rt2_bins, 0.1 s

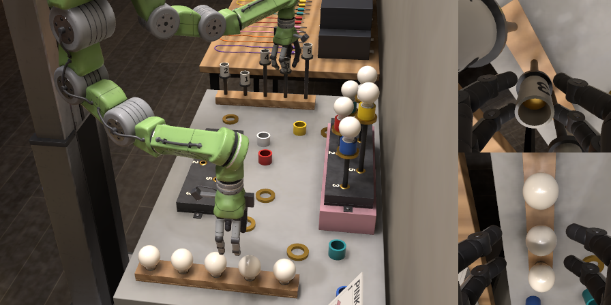R 452 -389 161, 0 0 -100, 0 100 0, 63, tips 18 -40 147, 18 39 147, -18 39 147, -18 -39 147. L 475 542 163, 0 -1 -100, -50 -87 0, 35, tips 18 26 146, 18 -25 147, -18 -25 147, -18 25 147. Base. Camera 679 -1436 1121, -18 81 -56, 98 18 -4

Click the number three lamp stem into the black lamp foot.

0 128 128 128 128 128 128 128 128 128 128 128 128 128 128 128 128 128 128 128 128 128 128 128 128 128 198 128 124 128 128 131 128 128 131 128 128 125 128 128 128 128
